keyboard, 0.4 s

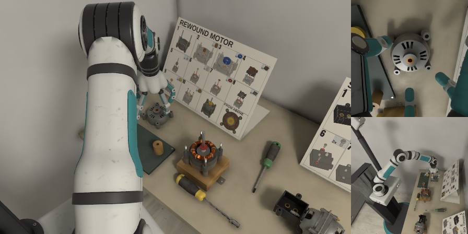R -117 743 773, 0 100 0, 97 0 -26, 95, tips 0 -55 146, 112 -36 129, 33 45 147, -33 45 146, -112 -36 129. Base. Camera 817, -4 73 69, 100 6 0

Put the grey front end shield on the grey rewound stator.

> f26
